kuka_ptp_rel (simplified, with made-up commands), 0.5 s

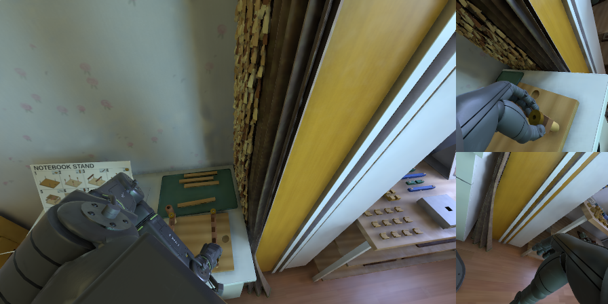R joints -25 38 -33 86 -10 -16 42, 222 -260 735, -9 -3 -100, 95 29 -10, 81, tips 13 -10 103, 18 89 104, 3 90 105, -11 90 102, -24 88 86. L joints 27 50 -108 113 -21 -76 121, 249 200 839, 0 0 -100, -97 -23 0, 21, tips 13 -22 105, 20 -56 105, 6 -55 105, -8 -34 55, -18 -33 50. Torso joints 924. Base. Head 35 45. Camera 117 47 1598, 58 41 -70, 58 -81 0

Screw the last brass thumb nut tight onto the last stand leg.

R: PTP_REL {A1 0.05, A2 0.01, A3 -0.04, A4 -0.03, A5 0.04, A6 0.00, A7 0.00}
L: PTP_REL {A1 3.13, A2 3.13, A3 -3.73, A4 -0.13, A5 -4.87, A6 10.37, A7 -7.03}
L: GRIP(2.4)
L: SET_thumb({thumb_x 1.7, thumb_y -19.9, thumb_z -5.9})
L: SET_index({index_x -1.1, index_y 11.0, index_z -2.0})
L: SET_middle({middle_x -0.7, middle_y 11.2, middle_z -3.8})
L: SET_ring({ring_x 0.0, ring_y 0.0, ring_z -3.4})
L: SET_little({little_x 0.7, little_y 0.1, little_z -3.0})
